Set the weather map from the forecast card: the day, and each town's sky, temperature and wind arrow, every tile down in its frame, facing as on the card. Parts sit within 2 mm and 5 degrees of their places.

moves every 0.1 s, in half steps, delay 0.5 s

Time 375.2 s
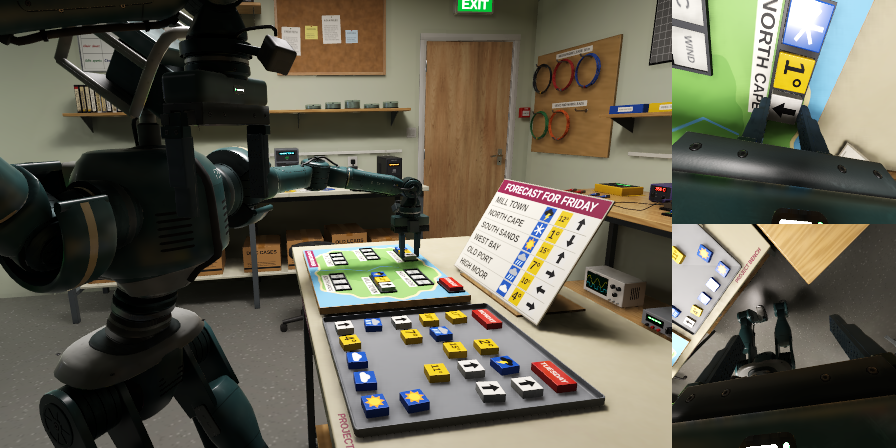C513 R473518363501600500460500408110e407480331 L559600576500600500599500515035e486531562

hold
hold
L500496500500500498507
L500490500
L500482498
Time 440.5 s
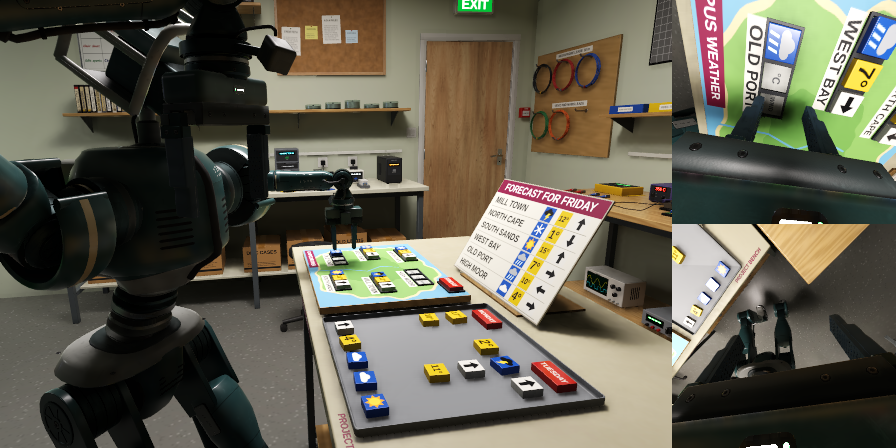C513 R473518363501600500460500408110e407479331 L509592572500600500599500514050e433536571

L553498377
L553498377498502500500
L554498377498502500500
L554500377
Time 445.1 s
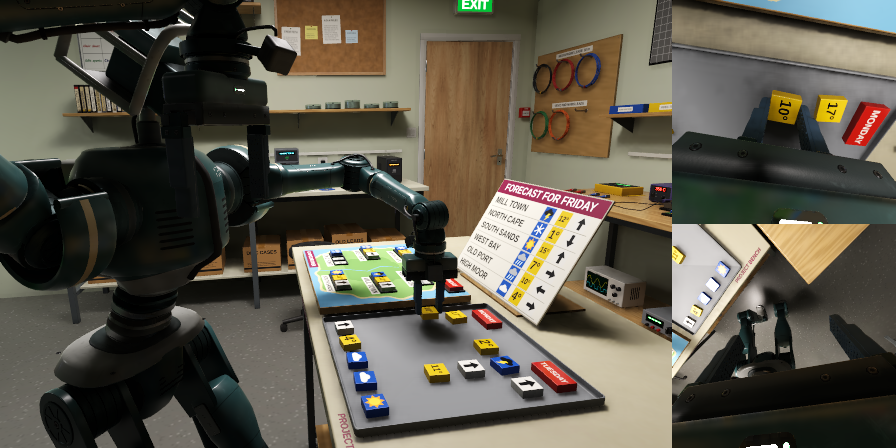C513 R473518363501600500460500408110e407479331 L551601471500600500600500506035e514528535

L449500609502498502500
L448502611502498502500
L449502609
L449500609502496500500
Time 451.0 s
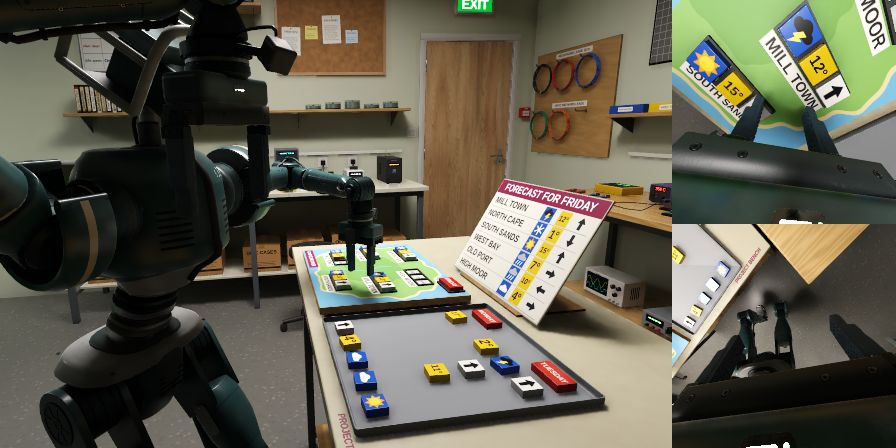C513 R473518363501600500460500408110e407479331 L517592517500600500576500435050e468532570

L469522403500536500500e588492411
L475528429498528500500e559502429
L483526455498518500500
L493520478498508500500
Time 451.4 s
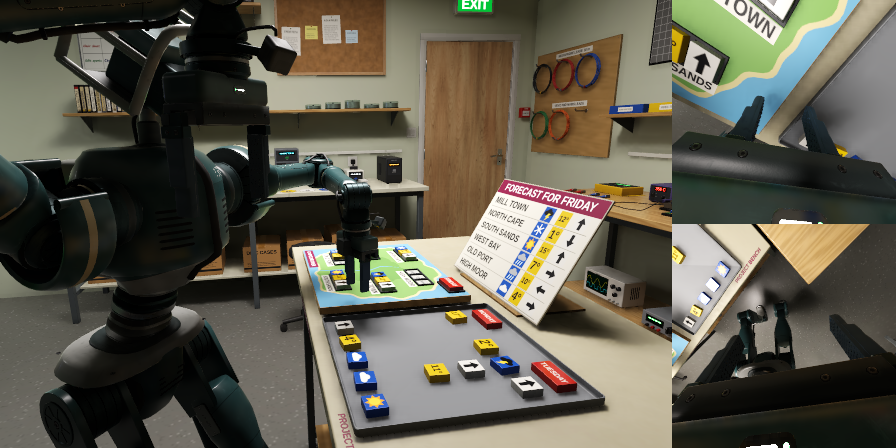C513 R473518363501600500460500408110e407479331 L512592487500600501546500411050e492529559

L497512493
hold
L500500500500500500500
hold
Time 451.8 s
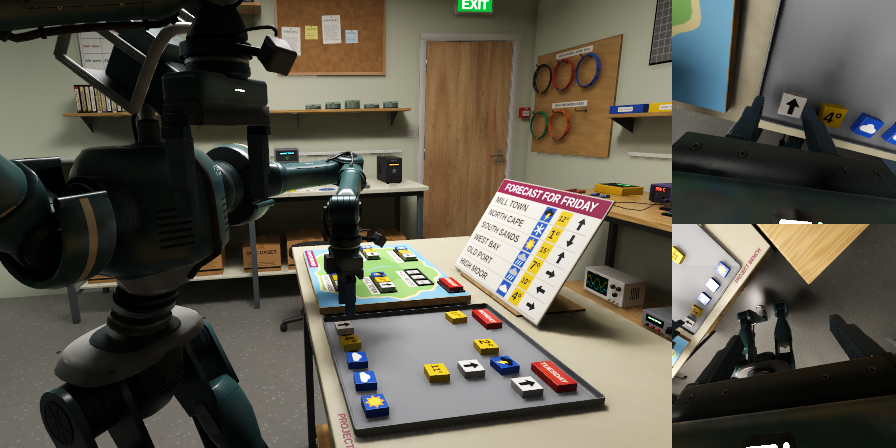C513 R473518363501600500460500408110e407478331 L506595468500600501522501403050e511527540

hold
hold
L500506500
L500514500
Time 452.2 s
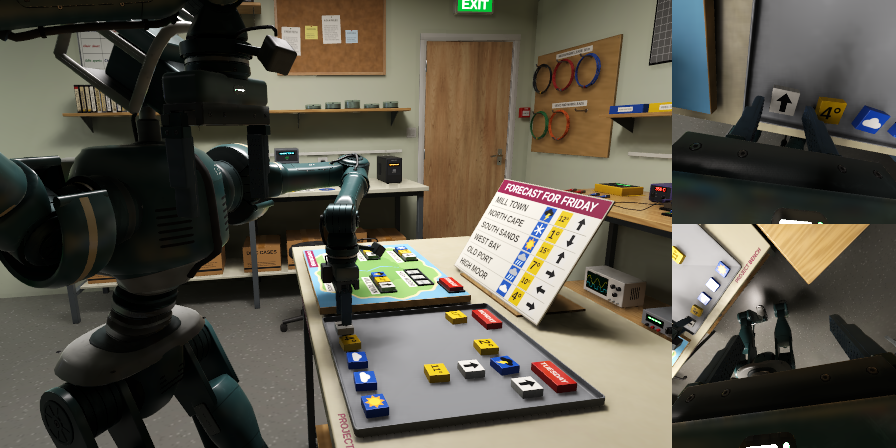C513 R473518363501600500460500408110e407478331 L504599464500600500517500401050e513528537

L500520502500498500500
L502522502500498500495
L502518500
L500512500
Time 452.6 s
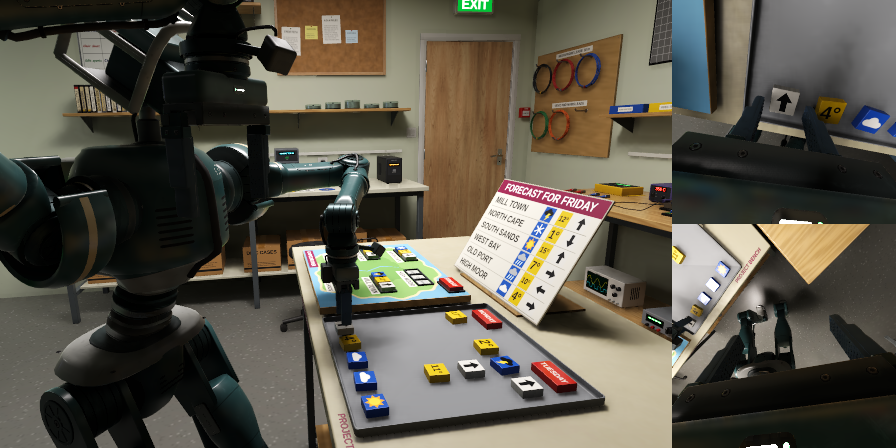C513 R473518363501600500460500408110e407478331 L504599464500600500517500401050e513528536

L500506500
hold
hold
L500500500500500500482
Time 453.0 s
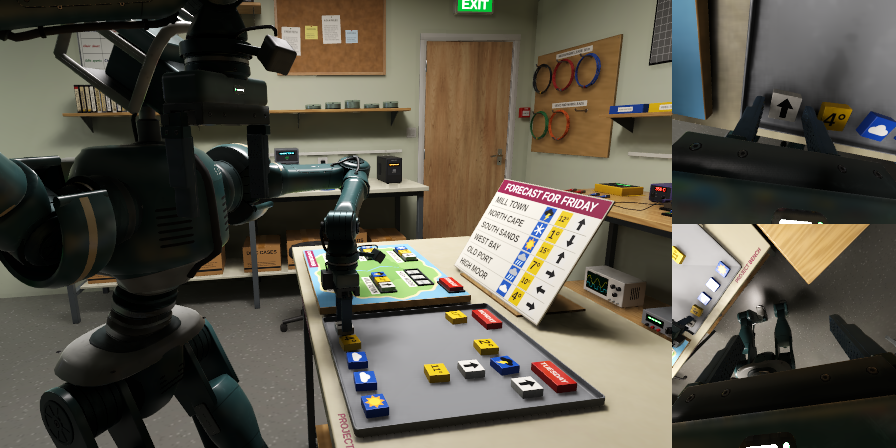C513 R473518363501600500460500408110e407478331 L504603464500600500517500402049e513529536

hold
hold
hold
hold
hold
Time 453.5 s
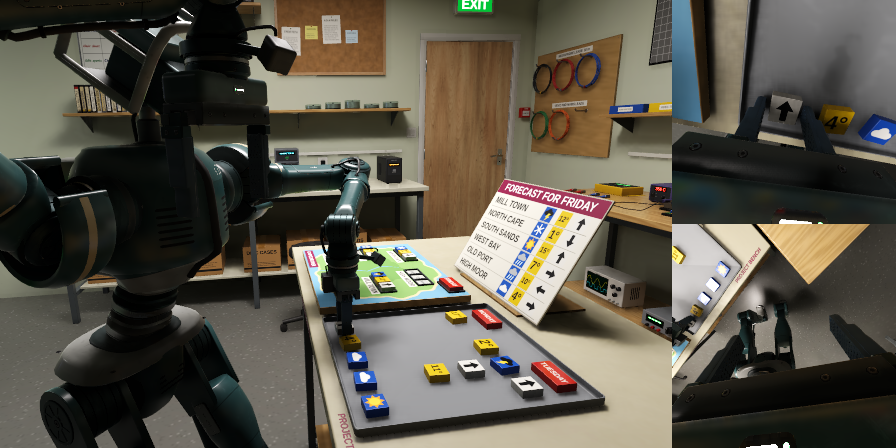C513 R473518363501600500460500408110e407478331 L504605464500600500517500402045e513530536

L500490500
L500478500
L502466502500498500500
L502458509500496500500
L510456527500488500500
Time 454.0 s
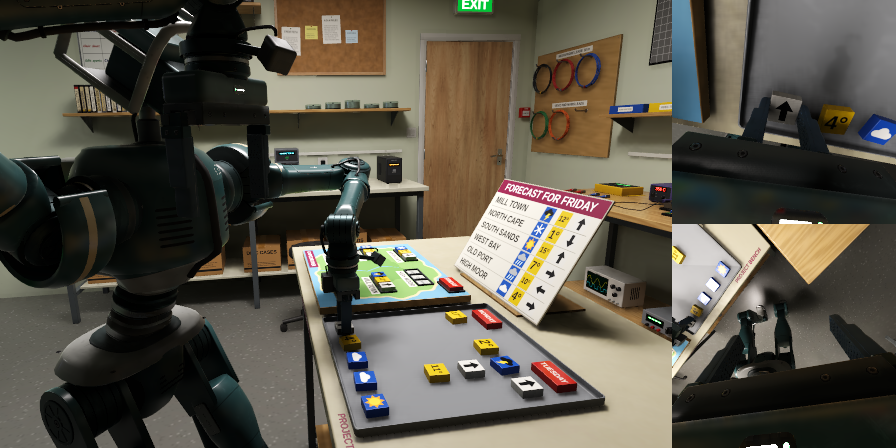C513 R473518363501600500460500408110e407478331 L504605464500600500517500402035e513530536

L521460552500478500500
L529472578500466500500
L534486602500458500500
L534496614500452500500
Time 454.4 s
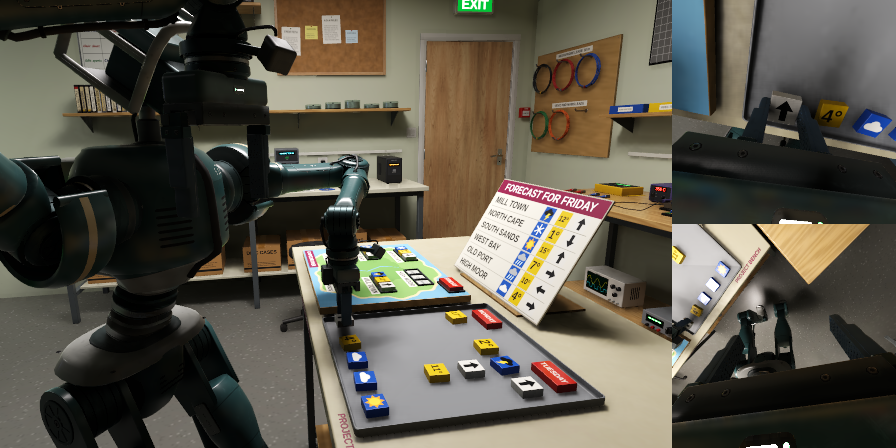C513 R473518363501600500460500408110e407478331 L505599464500600500519500402035e513528537

L528498619502450500500
L522500622502450500500e385520562
L515502624500450500500e385522548
L509500625500450500500e387524536
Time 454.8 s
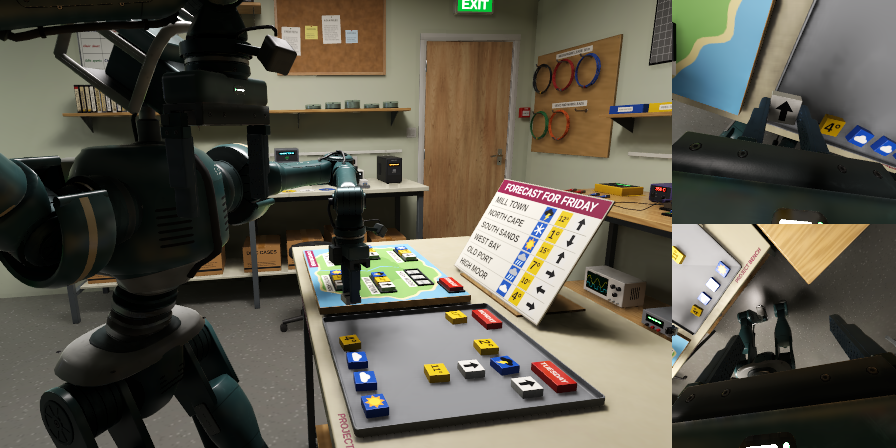C513 R473518363501600500460500408110e407478331 L510592477500600499537499407035e503526549

L502500626502450500500e393518527
L495502624502450500500e400518516
L487502622502450500500e408514508
L479500620500450500500e409514502
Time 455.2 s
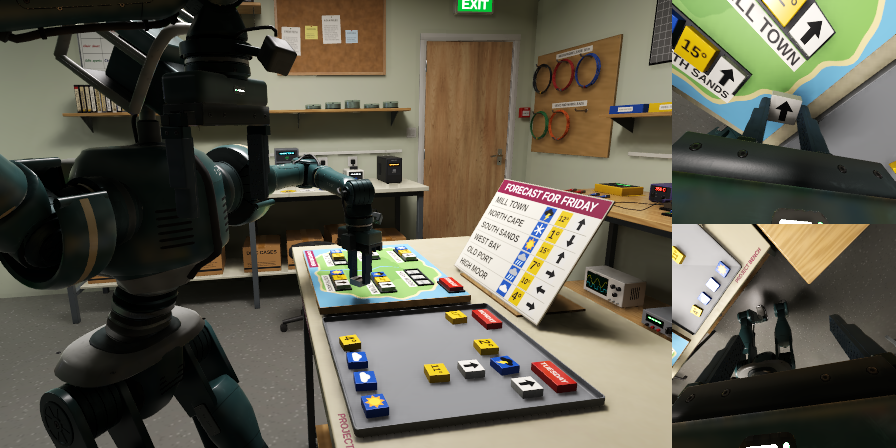C513 R473518363501600500460500408110e407479331 L515592503500600500568500427035e480530566

L473500621500450500500e415512497
L467500618500450500500e424508493
L463502610502452500500e432506491
L464508594502460500500e449506490
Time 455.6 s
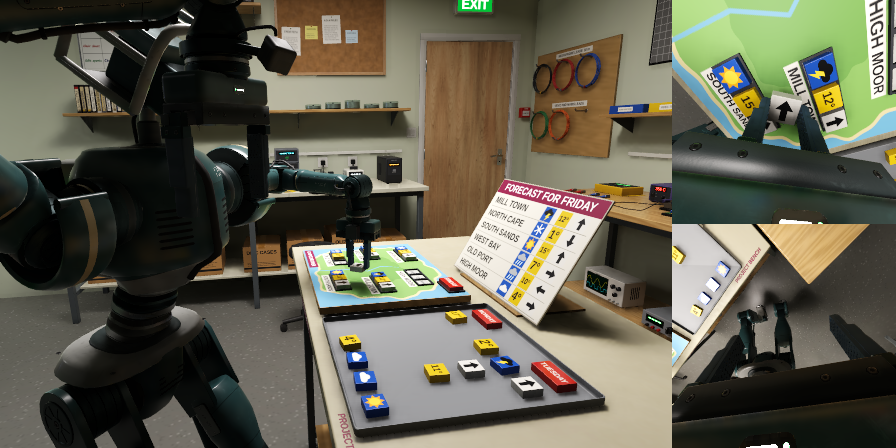C513 R473518363501600500460500408110e407479331 L516591530500600500590500457035e456534572

L469512575502468500500e463504492
L481516547500480500500e477502495
L491518523500490500500e488500497
L496514507e496500499
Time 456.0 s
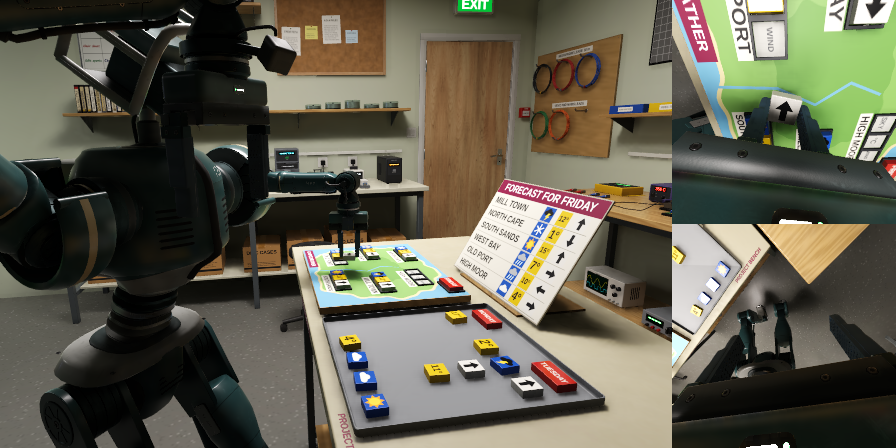C513 R473518363501600500460500408110e407479331 L511591553500600499599500489035e438537572

L500510502e498502500
Le500502500
hold
hold
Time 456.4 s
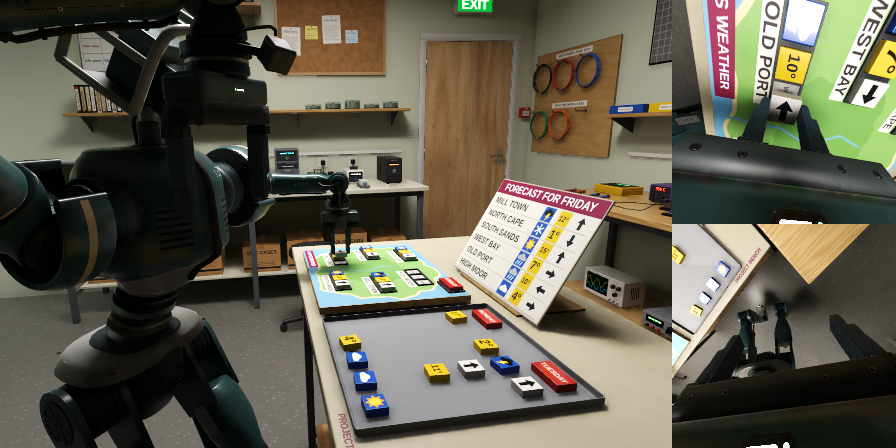C513 R473518363501600500460500408110e407479331 L504594570500600499599500514035e429538570

hold
hold
L500500498
hold
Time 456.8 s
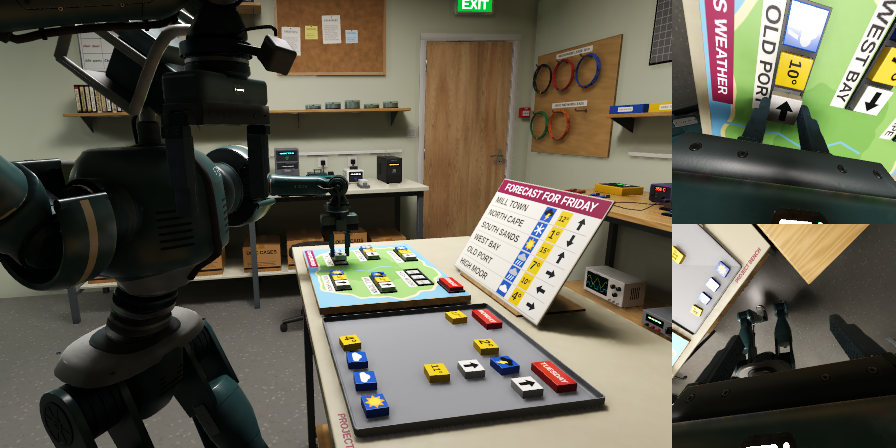C513 R473518363501600500460500408110e407479331 L504596570500600500599500515035e429538570

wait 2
L502504502
L502510502
L500514502500498500500
L500514500
L500512500
L500510500
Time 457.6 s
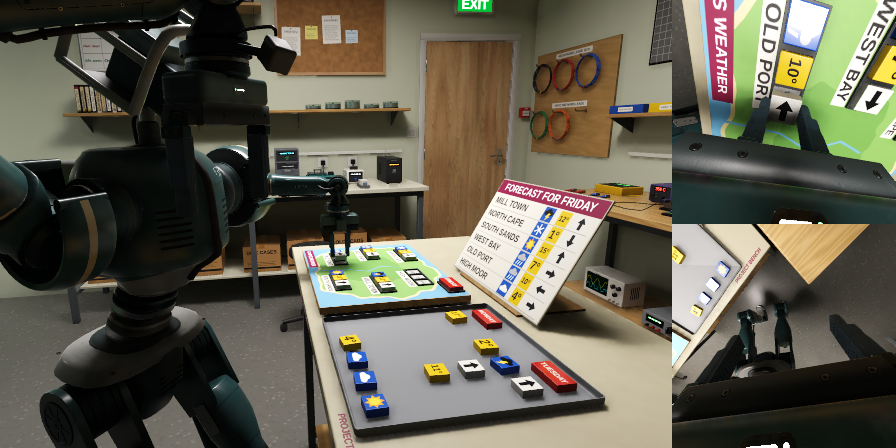C513 R473518363501600500460500408110e407479331 L504596570500600500599500515035e429538570

L500506500
hold
hold
L500502500500500500510
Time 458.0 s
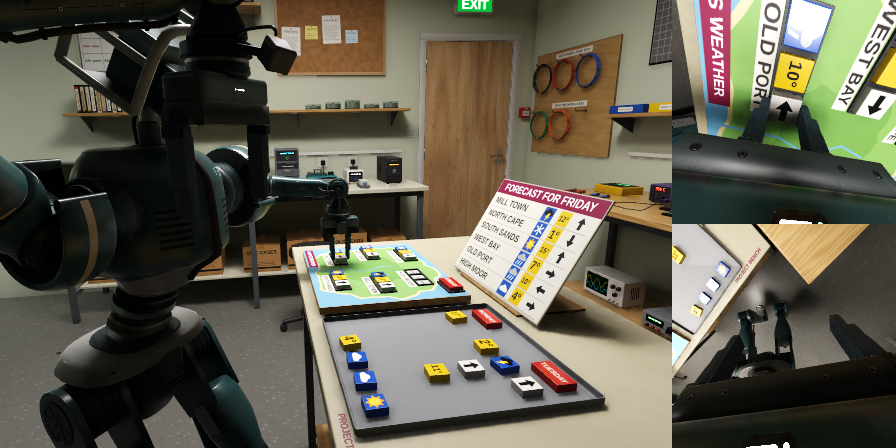C513 R473518363501600500460500408110e407479331 L504599570500600500599500516035e429538570

L500502500500500500508
hold
hold
L500496500500500500507
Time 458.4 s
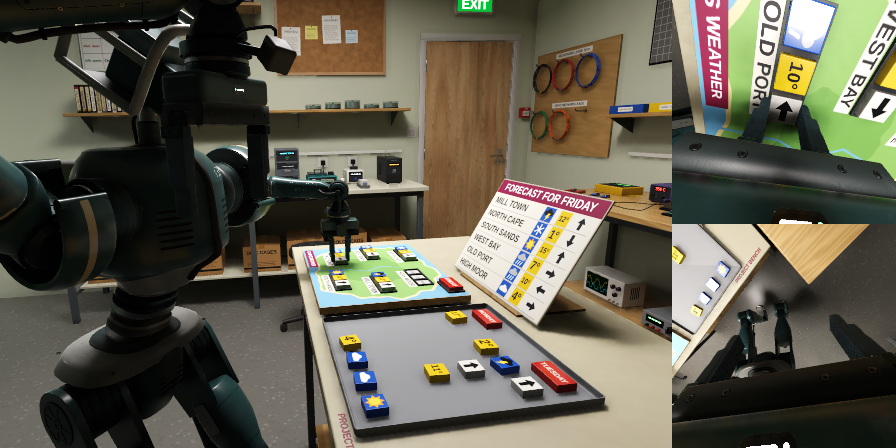C513 R473518363501600500460500408110e407479331 L504600570500600500599500516035e429538570

L500488500
L500480498e498500500
L502474492e498500500
L505472477e506498501
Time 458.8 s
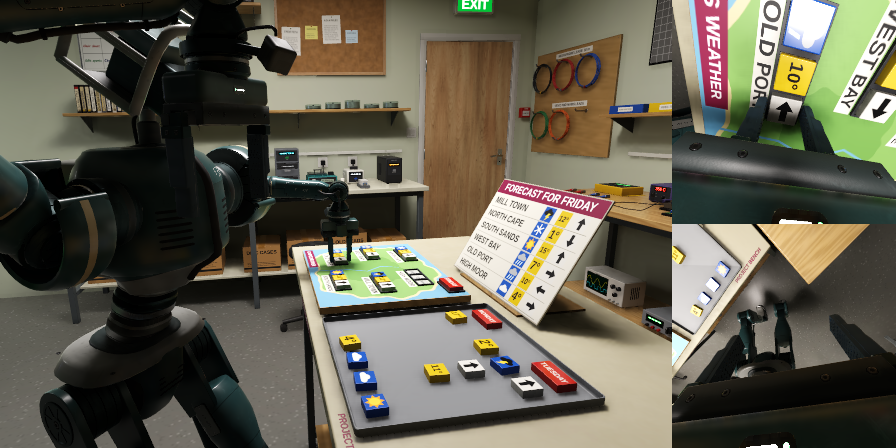C513 R473518363501600500460500408110e407479331 L504600570500600500599500516043e429538570

L513472452500502500500e516498504
L520478422e527500506
L523488397500502500500e543500508
L525496381500502500500e559496509
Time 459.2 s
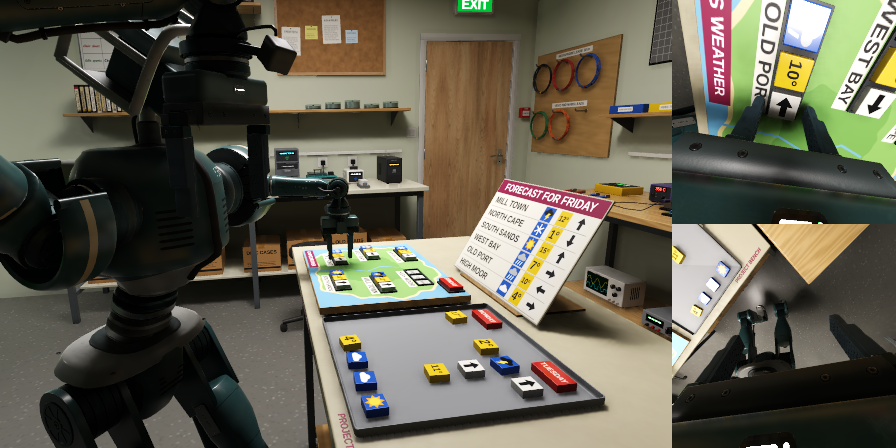C513 R473518363501600500460500408110e407479331 L504597570500600500599500516050e429538570

L524498374500502500500e574494509
L521500371e587492505
L519500369498502500500e600484500
L517500371498504500500e610482492
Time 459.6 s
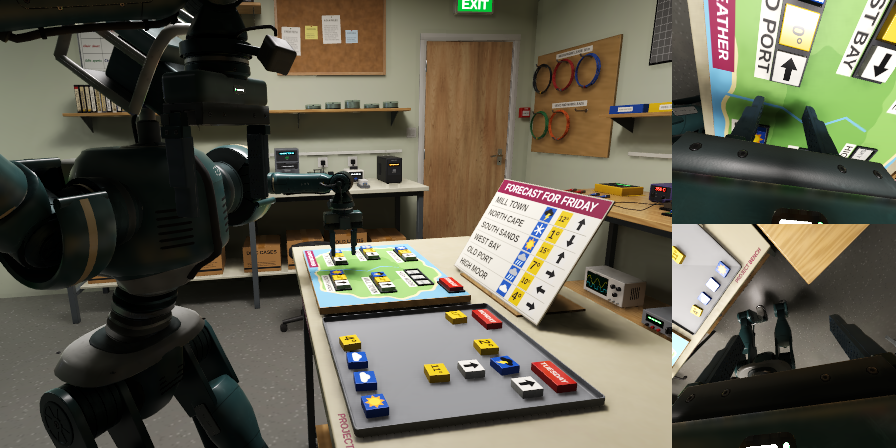C513 R473518363501600500460500408110e407479331 L507592557500600500599500515050e432538571

L513500370e624480479
L511498369500502500500
L509500369
L507500370498502500500
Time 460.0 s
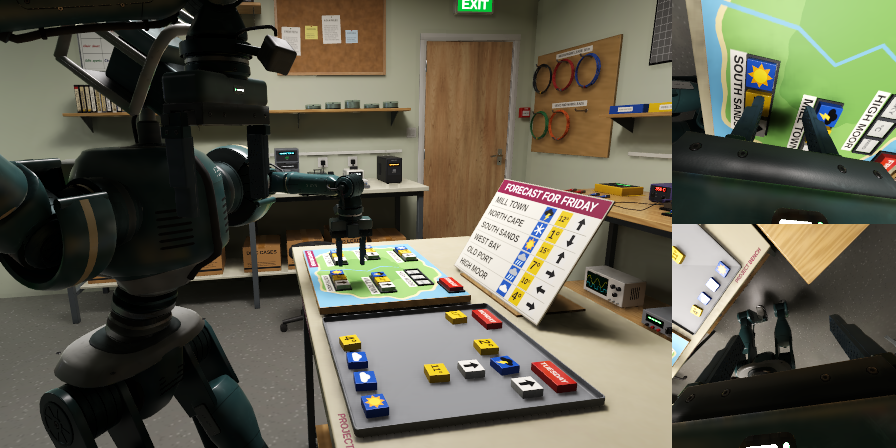C513 R473518363501600500460500408110e407479331 L512592530500600501599500513050e447536572

L503500369498502500500
L501498369498502500500e621472400
L499500369498502500500
L495498370500502500500
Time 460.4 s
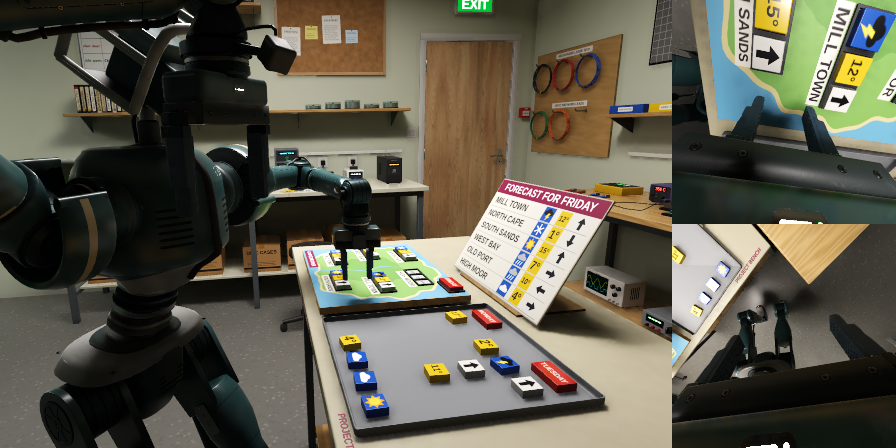C513 R473518363501600499460500408110e407479331 L514592502500600501599500511050e474531568

L491500367
L490508371498502500500
L487516374498504500500
L487522393
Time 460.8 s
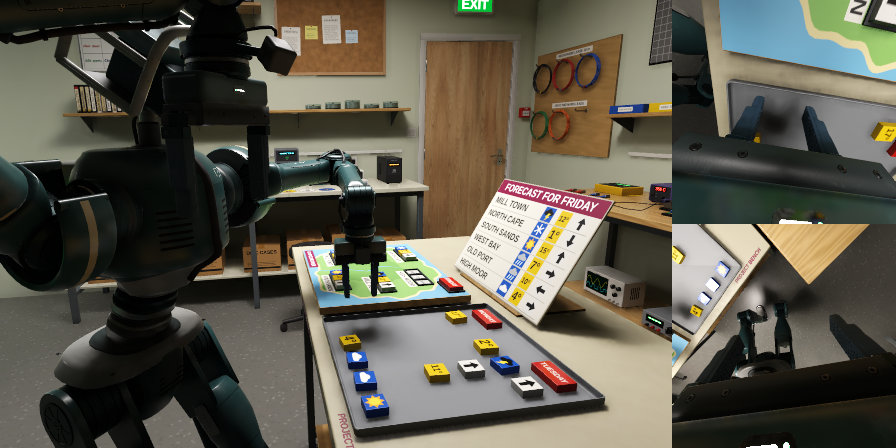C513 R473518363501600499460500408110e407479331 L514592474500600501600500509050e502525550

L490526418
L495526450
L499520477e504504474
L501512494
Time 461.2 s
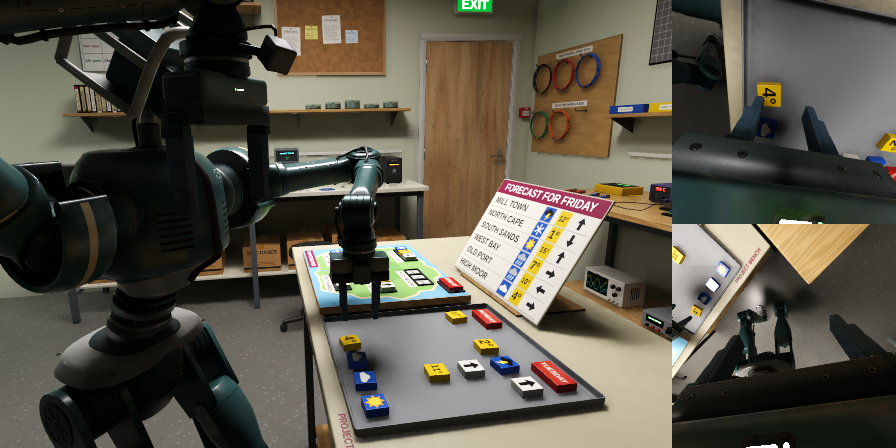C513 R473518363501600499460500408110e407480332 L512593446500600501600500507050e520523522

hold
L500504500
hold
hold
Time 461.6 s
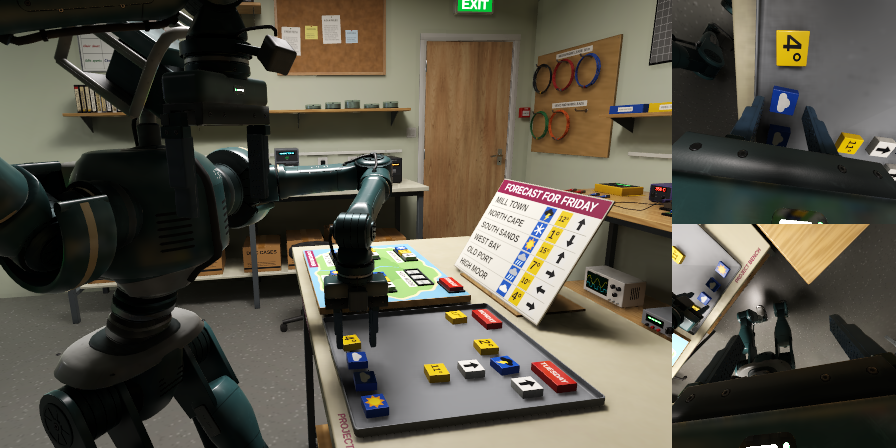C513 R473518363501600500460500408110e407480332 L509598430500600501600500507050e525526502

L500506500
L500512500500498500500
L500520500
L500522500500498500495
L502518500
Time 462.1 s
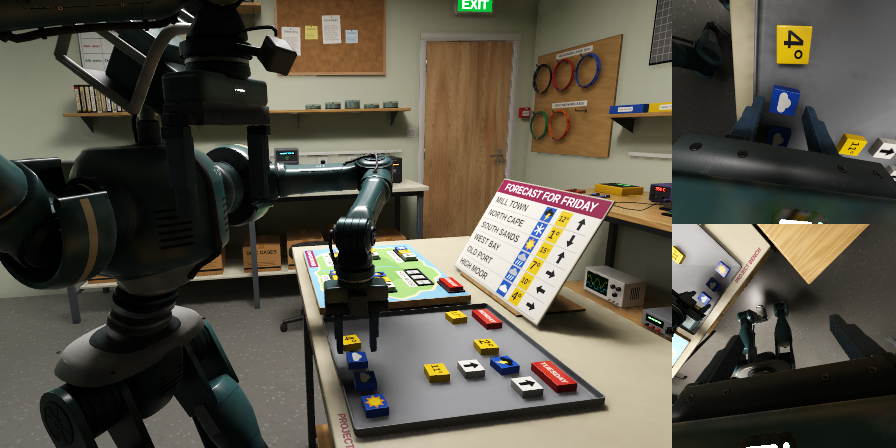C513 R473518363501600500460500408110e407479331 L509600430500600500600500507050e525526501

L502512500
hold
hold
L500500500500500500482
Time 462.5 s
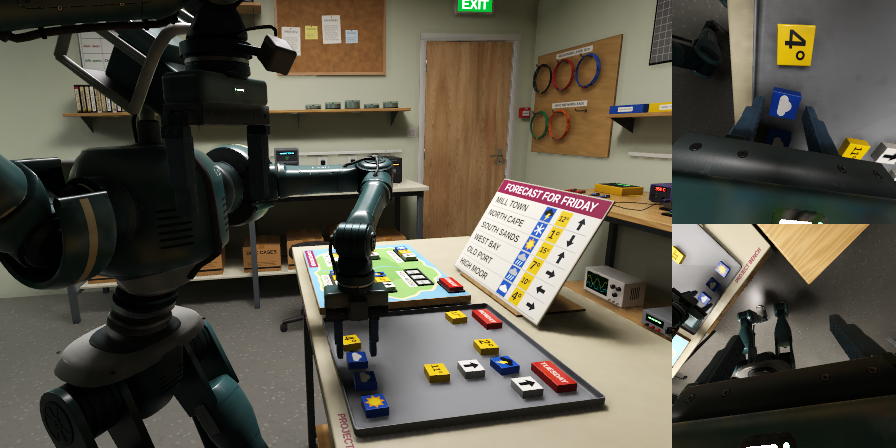C513 R473518363501600500460500408110e407479331 L509602430500600500600500507050e525527501

hold
hold
hold
hold
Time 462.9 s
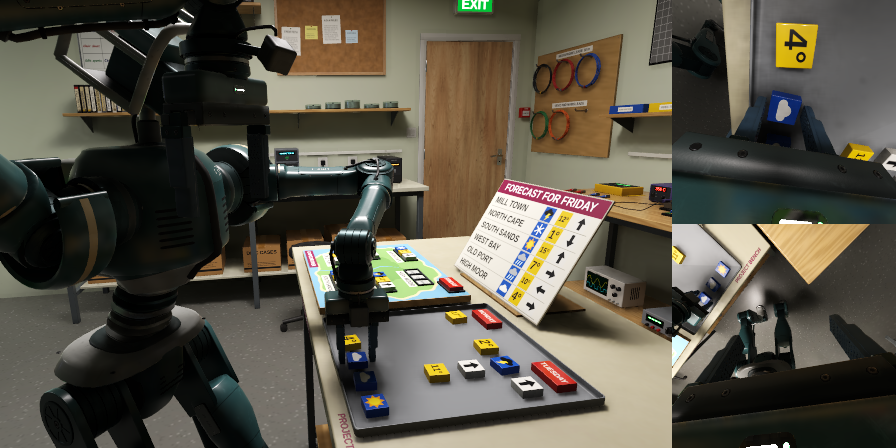C513 R473518363501600500460500408110e407479331 L509605430500600500600500508045e525529501

hold
L500490500
L500478500
L500466502
L502458509
L510456529
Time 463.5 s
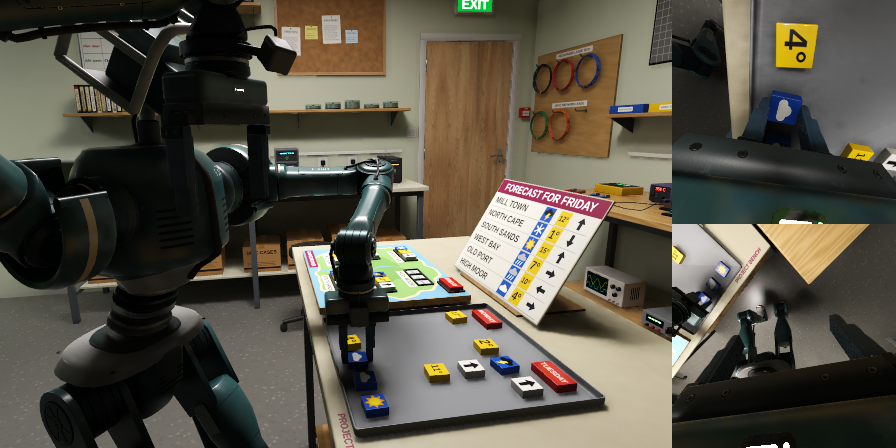C513 R473518363501600500460500408110e407479331 L509605430500600500600500508035e525529501

L521460552
L531474579500498500500
L539486599
L545494611500498500500e458498614
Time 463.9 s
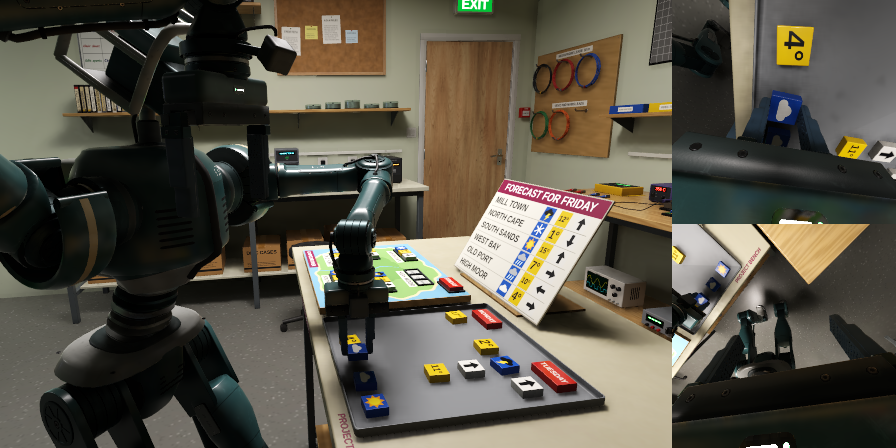C513 R473518363501600500460500408110e407479331 L509601430500600500600500508035e525527501

L546498615e448500611
L546500615500498500500e439506605
L546502615e436512592
L546502615502498500500e434512582
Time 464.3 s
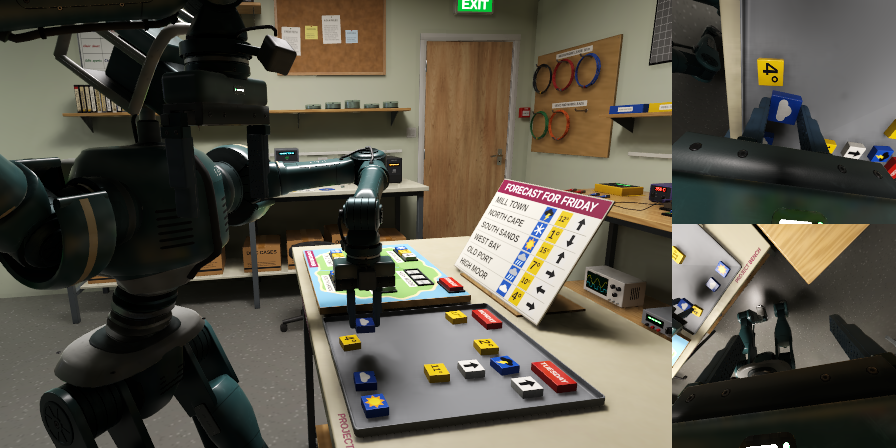C513 R473518363501600500460500408110e407479331 L515592444500600500600500509035e523523514

L546500615502498500500
L546500615502498500500
L546500615500498500500
L546500615500498500500
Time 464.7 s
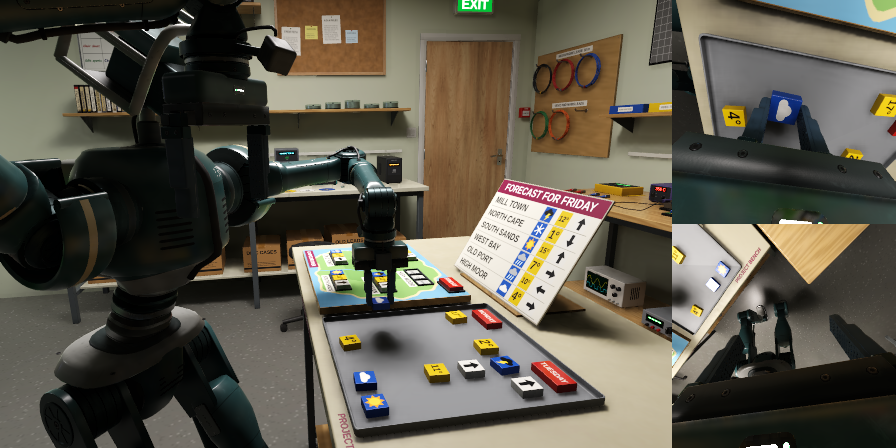C513 R473518363501600500460500408110e407479331 L525592468500600499599500510035e512523538

L546500615
L546500615502498498500
L546500615
L546500613500498500500
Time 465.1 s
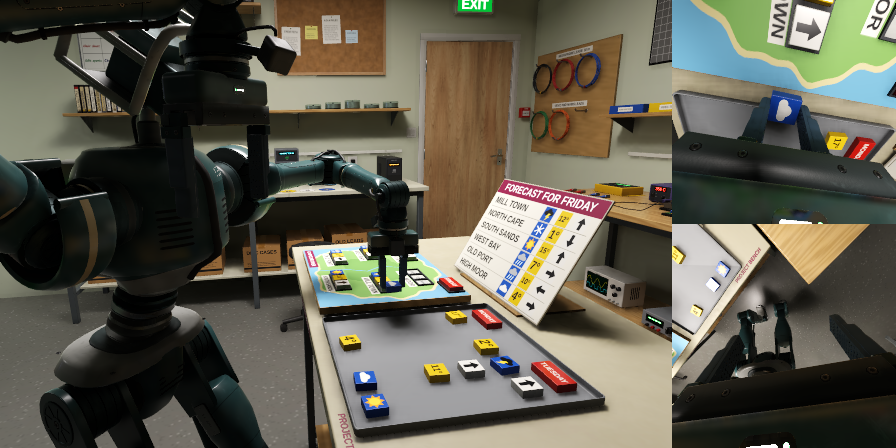C513 R473518363501600500460500408110e407479331 L535592493500600500599500512035e497526555

L543502608500498500500
L538508595
L530512575500498498500
L518516545
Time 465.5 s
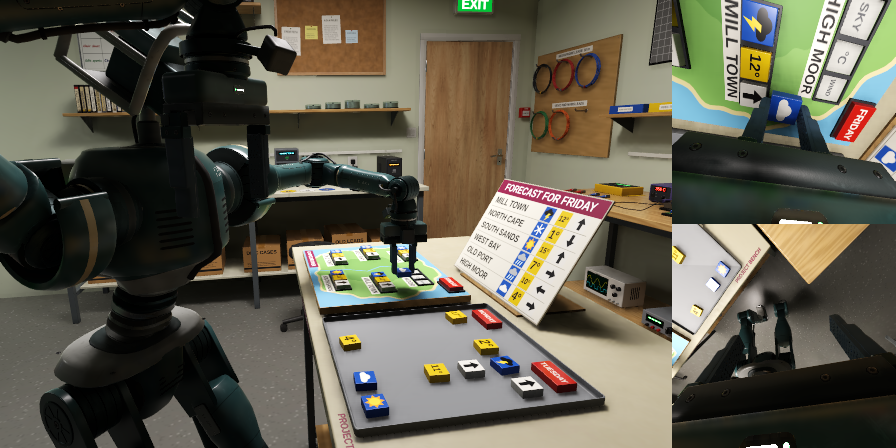C513 R473518363501600500460500408110e407479331 L544592515500600500599500513035e486529562

L510516521
L505514507
L502510500
hold
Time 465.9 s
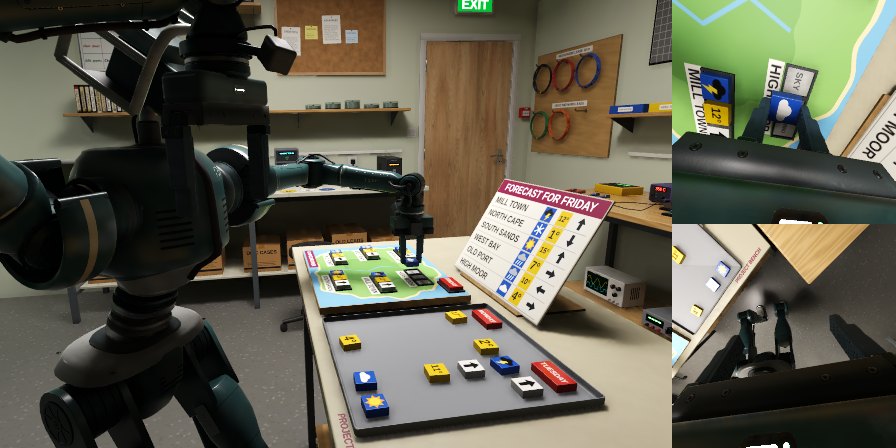C513 R473518363501600500460500408110e407479331 L554593540500600500599501514035e483529564

hold
hold
L500504500
L500510502
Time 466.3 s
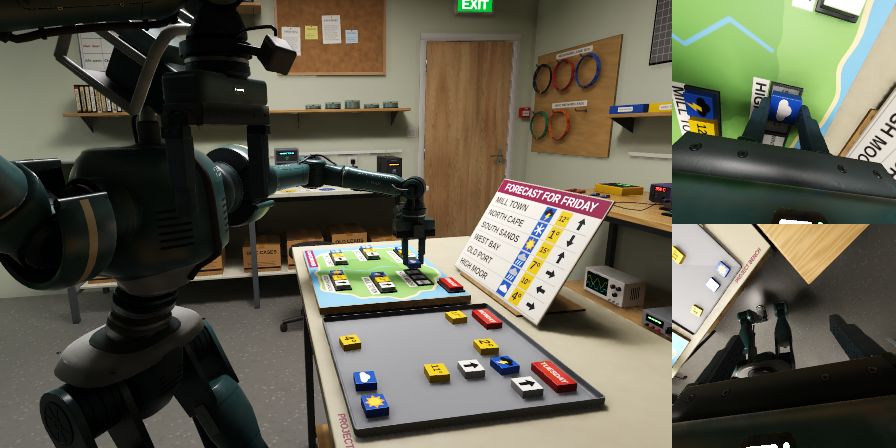C513 R473518363501600500460500408110e407479331 L556596544500600500599500515035e484530564

L500514502
L500514500
L500514500
L500512500
hold
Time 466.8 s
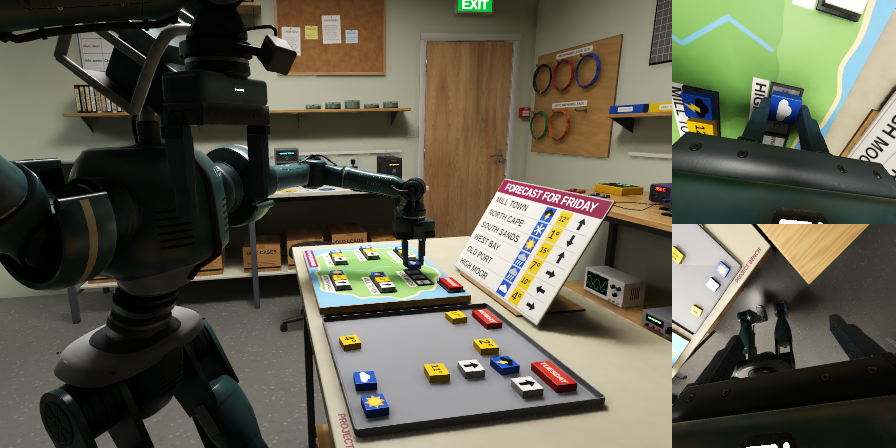C513 R473518363501600500460500408110e407479331 L556597544500600500599500515035e484530563

hold
hold
L500500498500500500510
L500500498500500500508
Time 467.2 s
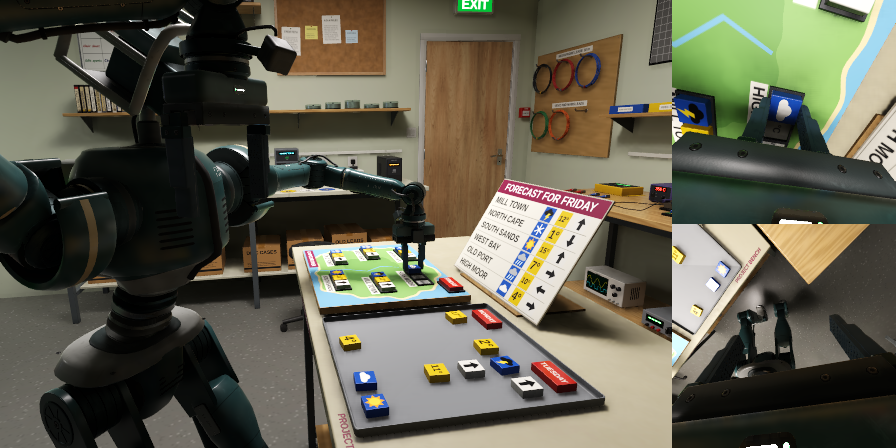C513 R473518363501600500460500408110e407479331 L556600544500600500599500515035e485530563

hold
hold
L500496500500500500507
L500490500
L498482500
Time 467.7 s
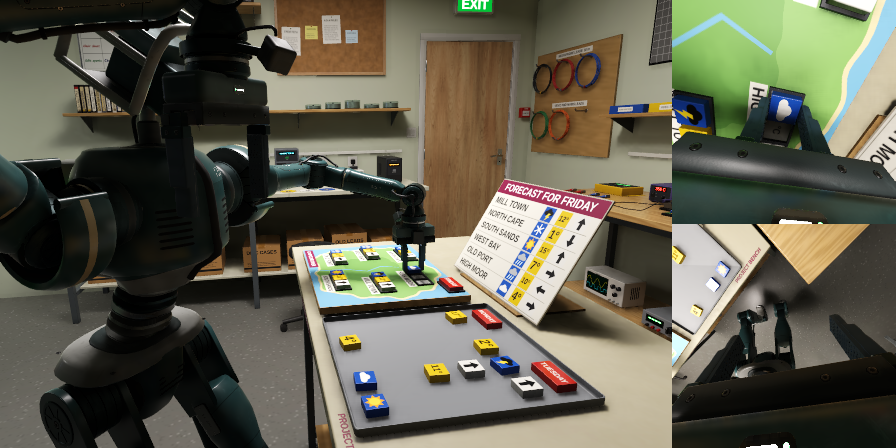C513 R473518363501600500460500408110e407479331 L556601544500600500599500515042e485530563

L497474495
L488470479
L479472458500498500500
L466478433
L455488408500496500500
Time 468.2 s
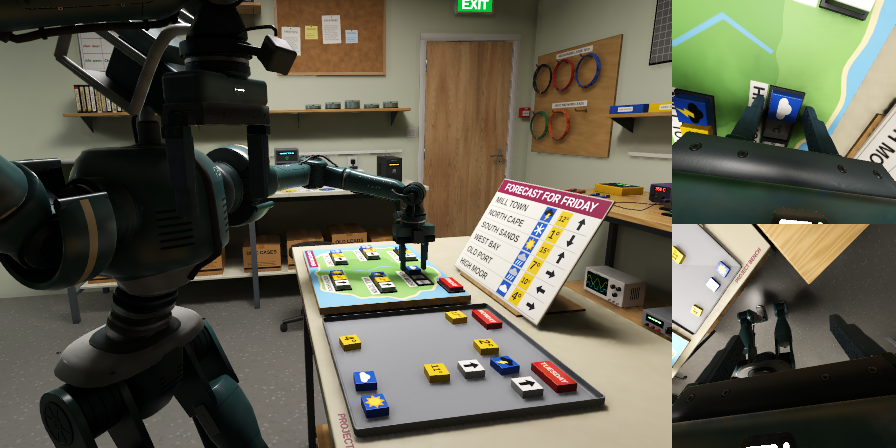C513 R473518363501600500460500408110e407479331 L556600544500600500599500515050e485530563

L448496394
L446500387500496502500
L444502387
Re502500500 L444502387500498502500e535490479
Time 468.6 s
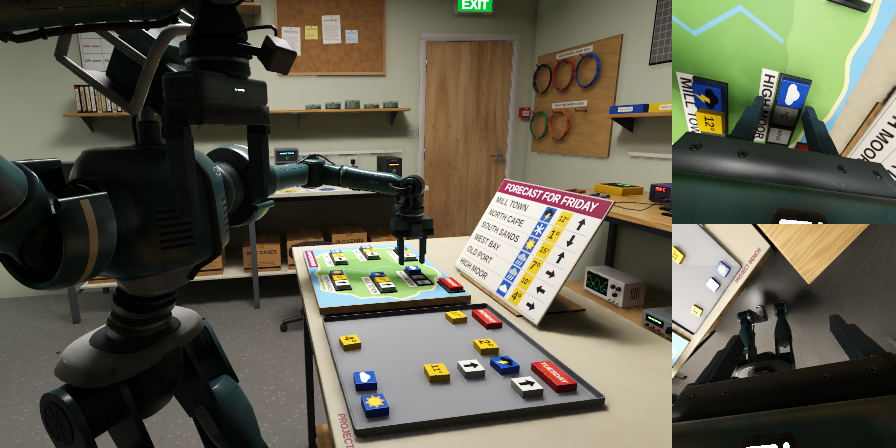C513 R473518363501600500460500408110e407479331 L554595541500600500599500515050e483530564

L444500387500496500500
L446498385500496500500
L444502385500496502500
L446500387
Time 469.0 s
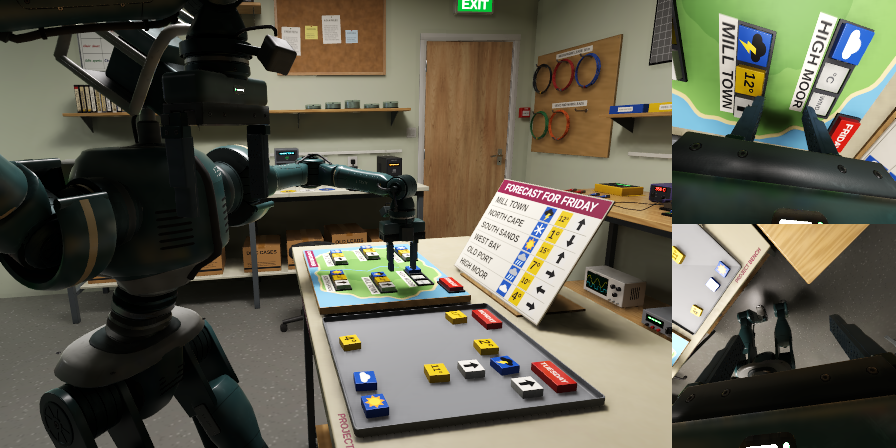C513 R473518363501600500460500408110e407479331 L543592518501600500598499518050e484529564

L444500387500496500500
L444502385
L446506387498496500500e572486401
L448514394498496502500
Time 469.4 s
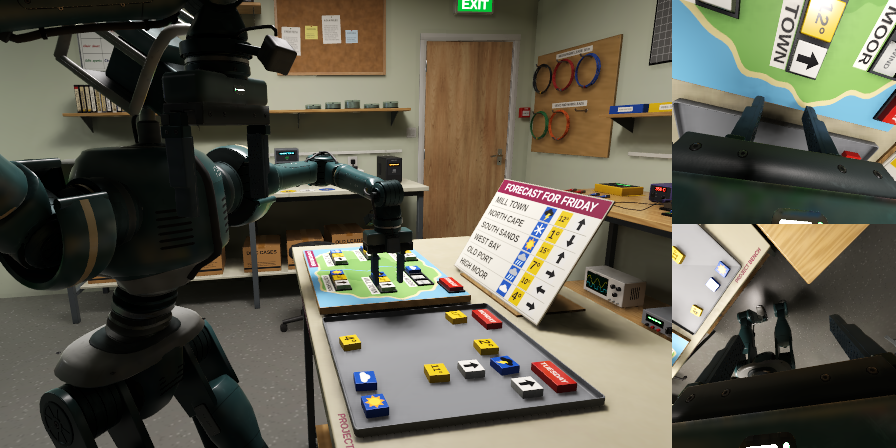C513 R473518363501600500460500408110e407479331 L532592497501600500598499520050e493527558

L455520408
L465524428500498500500
L480524454
L490518479498498500500
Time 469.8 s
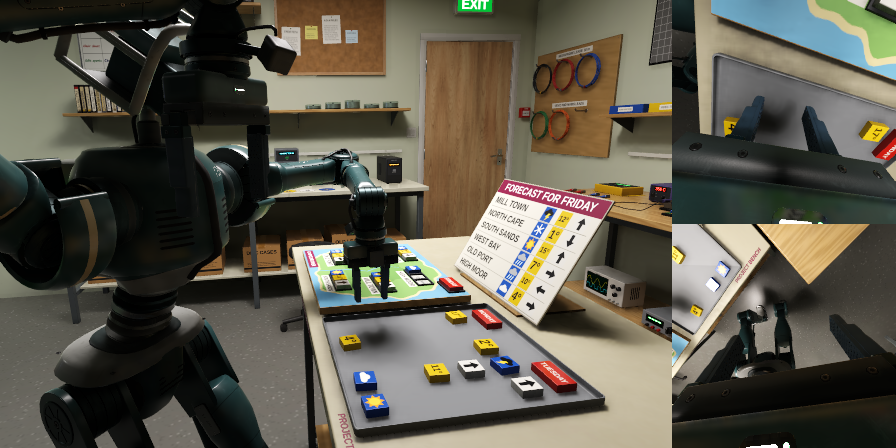C513 R473518363501600499460500408110e407479331 L518592469500600501597499522050e509525542

L497512495
hold
hold
hold
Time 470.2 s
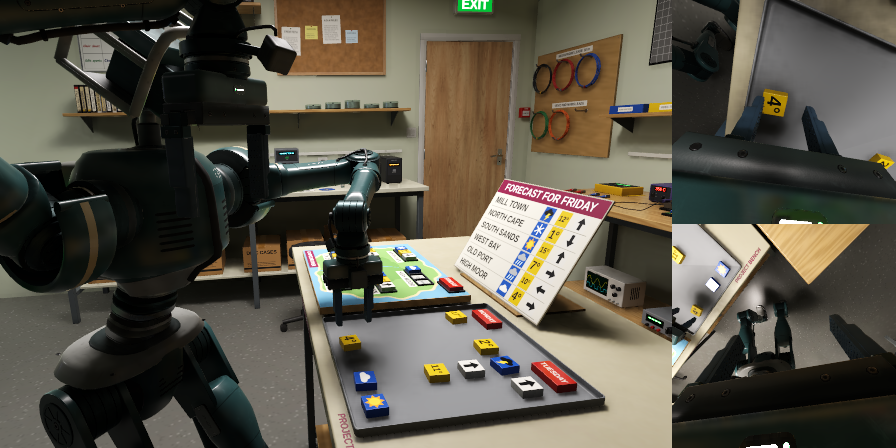C513 R473518363501600500460500408110e407479332 L508596450500600501597500524050e520524521

L500506500
L502514500500498500500
L502520500
L500522500500498500495
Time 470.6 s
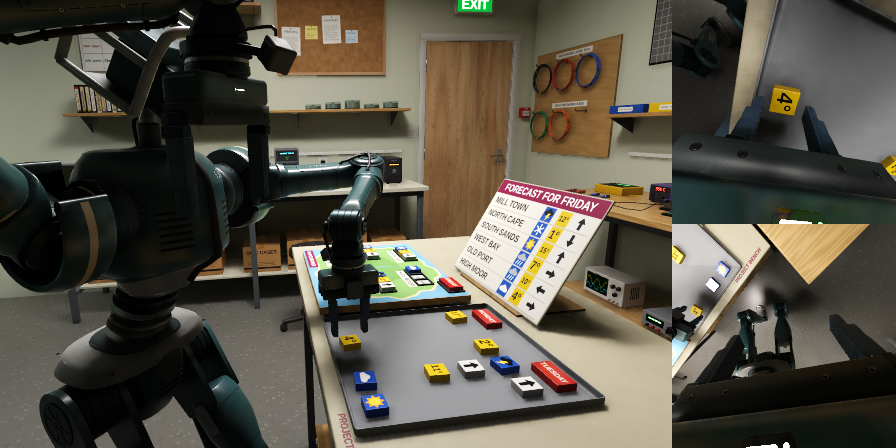C513 R473518363501600500460500408110e407479331 L507599447500600500597500525050e521526518

L500518500
L500512500
L500506500
hold
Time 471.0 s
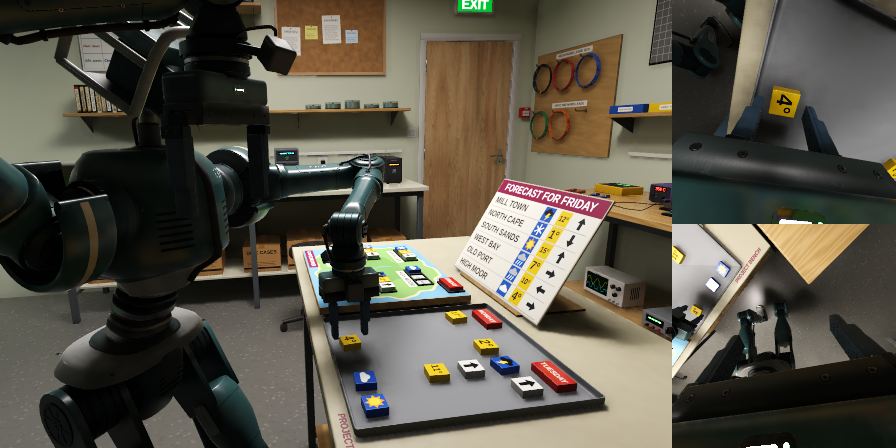C513 R473518363501600500460500408110e407479331 L507601447500600500597500526050e522527518

hold
L500500500500500502482
hold
L500500500500500500500
